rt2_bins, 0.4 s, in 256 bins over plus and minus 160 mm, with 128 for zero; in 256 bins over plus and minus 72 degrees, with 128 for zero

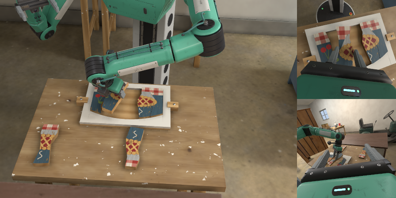R 496 -180 304, 58 81 -7, 81 -58 -5, 110. L 520 137 72, -54 4 -84, 5 100 2, 46. Camera 1503 690 1016, -70 -30 -65, -42 90 4

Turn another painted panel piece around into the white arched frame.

0 128 128 128 128 128 128 0 124 110 116 127 128 146 169
